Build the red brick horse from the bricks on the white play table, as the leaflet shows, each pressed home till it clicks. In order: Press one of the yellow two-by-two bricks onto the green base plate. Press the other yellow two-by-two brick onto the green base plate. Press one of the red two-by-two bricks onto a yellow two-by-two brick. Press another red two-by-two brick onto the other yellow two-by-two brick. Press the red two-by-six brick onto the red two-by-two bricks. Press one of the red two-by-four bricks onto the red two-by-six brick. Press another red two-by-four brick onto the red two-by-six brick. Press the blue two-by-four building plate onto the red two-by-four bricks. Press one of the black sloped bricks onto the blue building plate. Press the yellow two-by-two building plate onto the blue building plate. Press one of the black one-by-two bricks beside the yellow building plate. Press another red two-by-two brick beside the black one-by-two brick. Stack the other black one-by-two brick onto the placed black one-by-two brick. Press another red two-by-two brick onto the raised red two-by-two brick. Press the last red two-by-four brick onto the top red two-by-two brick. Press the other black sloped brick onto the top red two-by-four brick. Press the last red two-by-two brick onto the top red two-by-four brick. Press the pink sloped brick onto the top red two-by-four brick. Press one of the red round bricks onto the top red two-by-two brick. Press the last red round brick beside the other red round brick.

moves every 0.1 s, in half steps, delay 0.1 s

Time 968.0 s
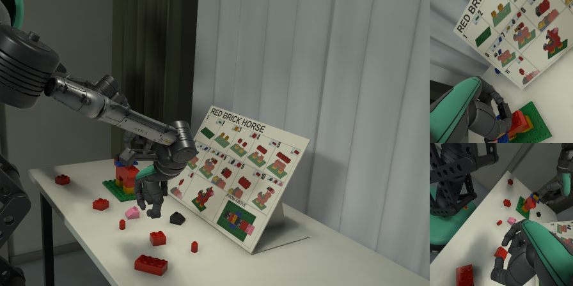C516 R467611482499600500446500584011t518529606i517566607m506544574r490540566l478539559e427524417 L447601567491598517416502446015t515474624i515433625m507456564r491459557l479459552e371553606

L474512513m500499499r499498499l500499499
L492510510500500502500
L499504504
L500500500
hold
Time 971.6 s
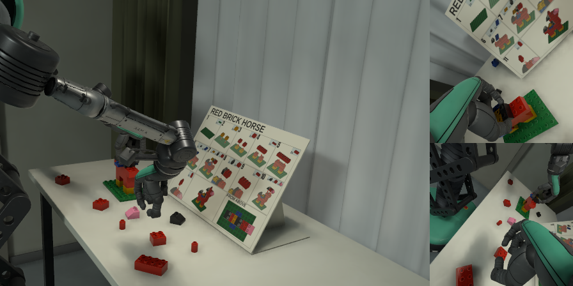C516 R467610482499600500446500584011t518529606i517566607m506544574r490540566l478539559e427524417 L443608573491598515414500449021t514478624i515429625m507455563r490458556l478458551e363554612

L526498425495476495500m500500506r500501504l500501503
L508518407492464491500m499500506r500500503l501500506
L481534406490454490500t500499500r500500502l501501504
L449546420489448488500i500501500r500500502l501500504e489540427
L425548442491450487500m500500502r500500502l500500502e469540449
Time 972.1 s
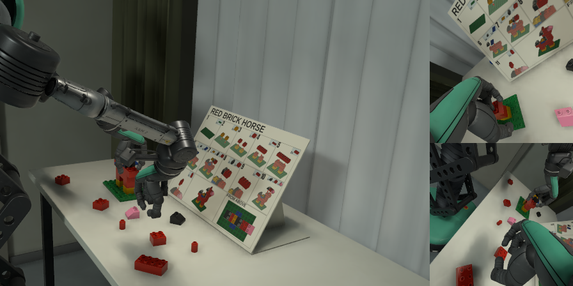C516 R467611482499600500446500584011t518529606i517566607m506544574r490540566l478539559e427524417 L443611552493600506434500425028t515483624i515424625m506456573r490460562l479461558e370563591

L422546467494460489500r500500502
L434542485494472493500r500500502
L456534497497484496500r500500502
L478524500
L492514502
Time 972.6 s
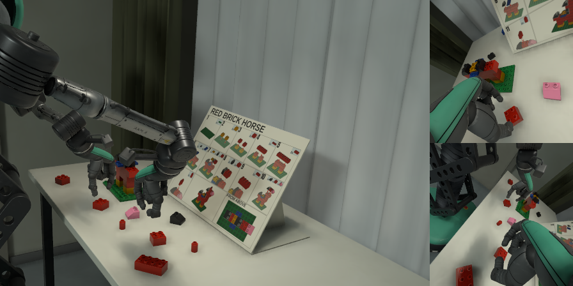C516 R467610482499600500446500584011t518529606i517566607m506544574r490540566l478539559e427524417 L427622545500600500457500410026t515482624i515424625m506457574r490460565l478461560e360569586

hold
L500500500
hold
L500502500
L502518498500498500500
L505532495t500498500i500502500
